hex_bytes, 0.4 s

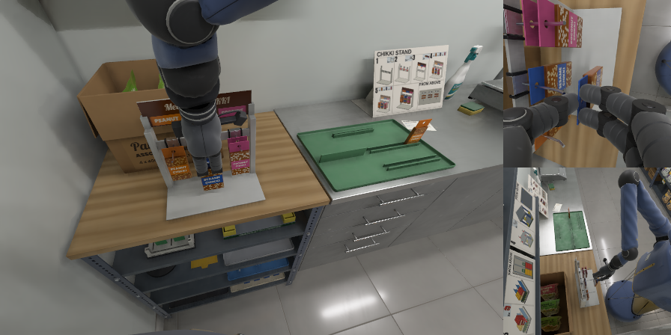R -106 343 375, -9 94 33, 23 35 -91, 0, tips 0 -20 177, 15 0 173, -15 0 172. Base. Camera 553, 0 70 72, 100 0 0

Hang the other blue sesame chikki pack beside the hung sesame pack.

80C7BC819800800800FF5800800800800800800800800800800800800
